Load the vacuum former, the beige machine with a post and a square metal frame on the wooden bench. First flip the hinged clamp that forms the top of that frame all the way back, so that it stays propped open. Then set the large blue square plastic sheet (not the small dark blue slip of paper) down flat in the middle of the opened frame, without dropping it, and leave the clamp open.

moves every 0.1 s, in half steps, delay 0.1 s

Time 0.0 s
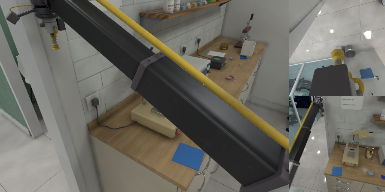C531 R428541406499600501581501441040e447504392

hold
R509504501502498499500
R525512502505494496500
R551522506508486492500
R574530510513480490500
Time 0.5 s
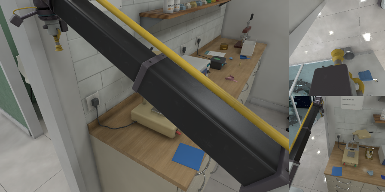C531 R434544407502600504584500446040e451506391

R589538509518476490500
R598542510519474489500
R601544511520472491500
R599544512520472491500
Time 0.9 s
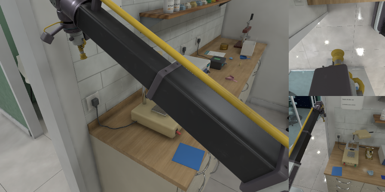C531 R454553409507598518593500463040e468516386

R599544512521472493500
R601546511522472495500
R599546512522474495500
R598546514523474497500
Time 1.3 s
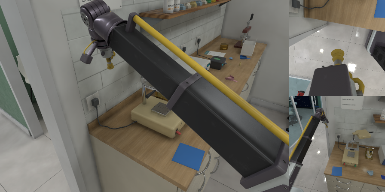C531 R476562411506594535598500482040e490528379

R599546516523472499500
R599546516523470499500
R596548520523470499500
R595548522524470500500
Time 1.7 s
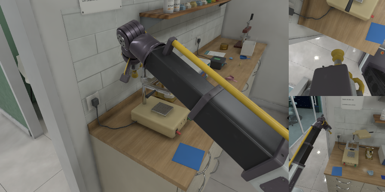C531 R494571414499587549600500502040e508537375

R591548524525472502500
R591550524524472505500
R585550526522470506500
R583550530523470508500
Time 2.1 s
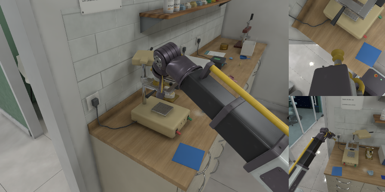C531 R514582419485577562597500523040e532552371

R581550531523472508500
R579550531523472508500
R576550535522470510500
R574550536521470513500
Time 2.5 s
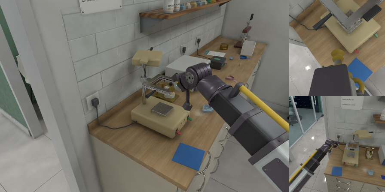C531 R531593426466565569590500544040e556567371

R573552538521472513500
R569550540519472514500
R566552541519470514500
R564552542520470515500
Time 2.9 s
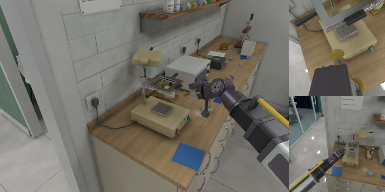C531 R548606435443548567576500565040e583586379

R559550542517470514500
R553546542513472516500
R542538536511478515500
R530526524508484509500
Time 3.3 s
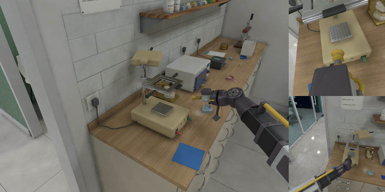C531 R560616444426534559562501578040e599600391

R516512511506492504500
hold
hold
hold
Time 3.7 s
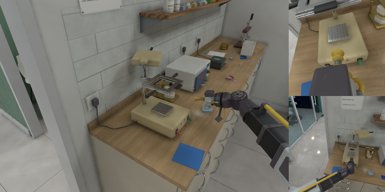C531 R562617446424531557560500580040e602603393

R500500500
R496500502
R484498509
R469494518498498501500
R453490527
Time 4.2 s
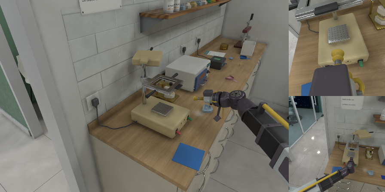C531 R559617447423531556559500581040e599602395

R444488531500500500500
R444490533
R450492530
R461490526
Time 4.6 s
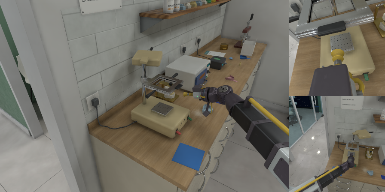C531 R548615454423531556559500581040e591601401

R471488519
R483482512
R493474505
R496466502
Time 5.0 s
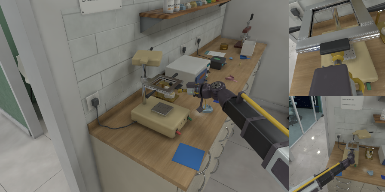C531 R543611457423531556559500581040e585597406

R494462502
R492450506
R487438510
R480428515
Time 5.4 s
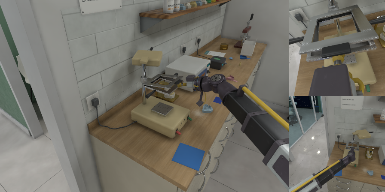C531 R542602458423531556559500581040e584591406

R474422520
R467422525
R460428528
R452434534
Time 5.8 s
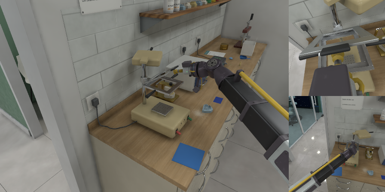C531 R536586463423531556559500581040e580578411

R447440538
R447452538
R449462537
R456472530
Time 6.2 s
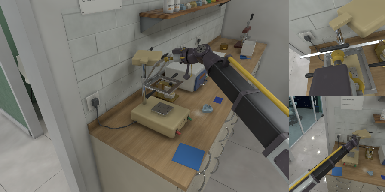C531 R524575471423531556559500581040e570566419

R468484522
R477490517
R483494512
R492496506
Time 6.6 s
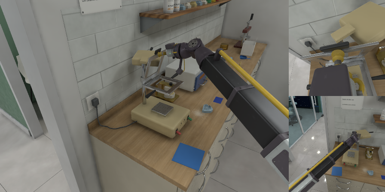C531 R518571476423531556559500581040e562562426

hold
hold
hold
R509506490496498495500
R519514474493498488500
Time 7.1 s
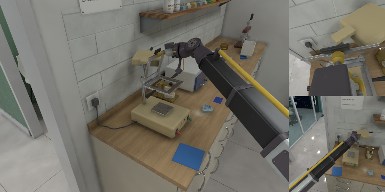C531 R518571476423531556559500581040e562562426

R535522454488498481500
R548528436483498475500
R559532424479496472500
R560536422478496470500
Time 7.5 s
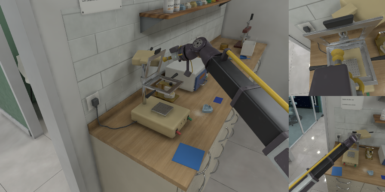C531 R526576465428548551558500582040e567560419

R562538421479496467500
R561540419479496466500
R557546421479494467500
R552554423479496467500
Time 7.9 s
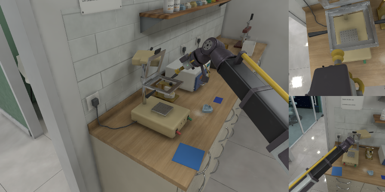C531 R538584448441570539555500583040e573558407

R548564425479496467500
R543570427479496467500
R537580434480496469500
R530586437484496472500
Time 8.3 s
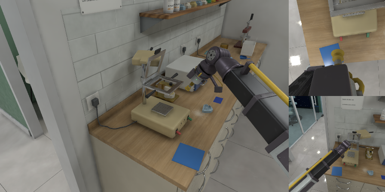C531 R548599432458587526552500585040e575563397

R521592443484496474500
R515594448485496476500
R512596451486498478500
R510600452488498477500
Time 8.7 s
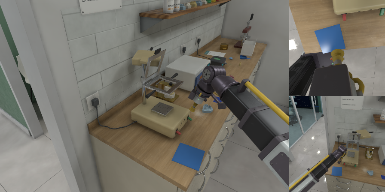C531 R553622418477596513550500586040e572580389

R509598455488496477500
R509600455488496477500
R508594457489498479500
R507584460490498482500
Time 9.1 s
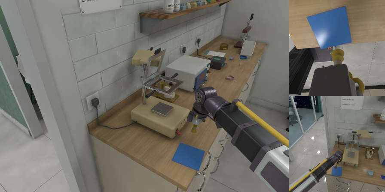C531 R554643408493600504548500588040e567597383

R505562472492498486500
R503540481494500492500
R501520491498500496500
R501506497
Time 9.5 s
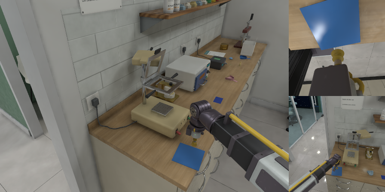C531 R555653404500600500548500588040e565604381

hold
hold
R500514500
R502532499500500500460
R502552499
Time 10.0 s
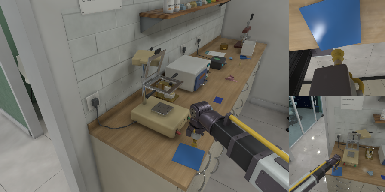C531 R555654404500600500547500588040e565606381

R504566498
R502566499
R500554500
R500536500
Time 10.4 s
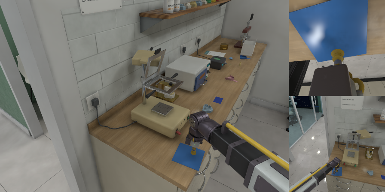C531 R556668404500600500547500588000e566618381

R502522499
R500508500
hold
hold
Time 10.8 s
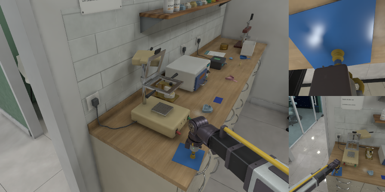C531 R556672404500600500547500588000e566621381

R500488500
R500470500
R500444500
R500426500
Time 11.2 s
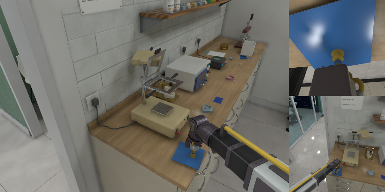C531 R556668404500600500547500588000e566615381

R501416502
R502412506
R507410517500502500500
R511410526500504500500
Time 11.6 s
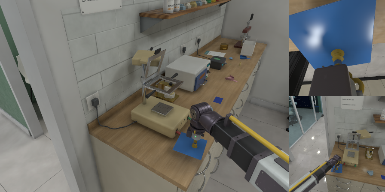C531 R556649405500600500548500588000e566600382

R516410537500506500500
R519412544500508500500
R521410550499508498500
R521412550499508498500
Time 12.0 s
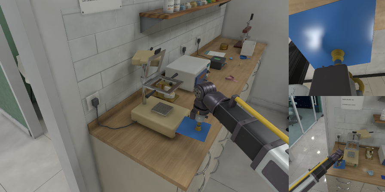C531 R560630413500600500552500585000e569583391

R521414550500508500500
R518414551500508500500
R506422559500506500500
R493432569500506500500
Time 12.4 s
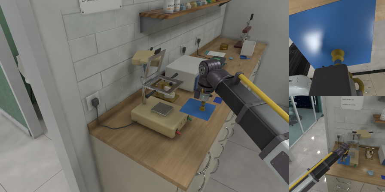C531 R564611424500600500557500582000e571567403

R475454574
R463470575500502500500
R453488573500502500500
R447500569
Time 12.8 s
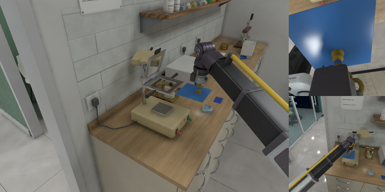C531 R558602440500600499559500581000e564560419

R447504564
R451504558
R462504547
R476504530
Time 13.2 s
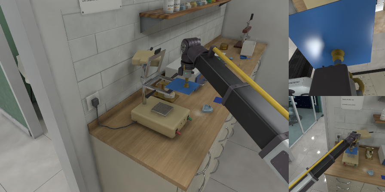C531 R548603452500600499559500581000e557561429

R488502514
hold
hold
hold
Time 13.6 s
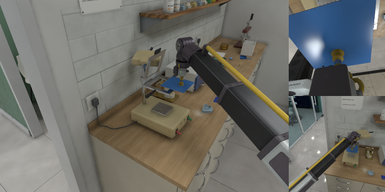C531 R545603456500600500559500581000e553561433

R489502509
R475506517
R464510527
R458512529
R458508529
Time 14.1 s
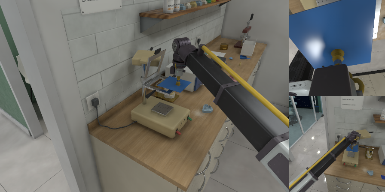C531 R541605459500600500559500581000e549562437

R462506527
R467504525
R470504522
R477508517
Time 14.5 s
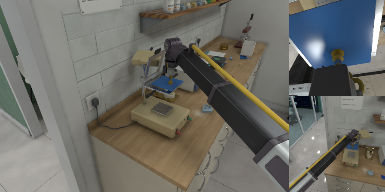C531 R532606466500600500559500581000e540563444

R487510510
R495512504
R498510501
hold
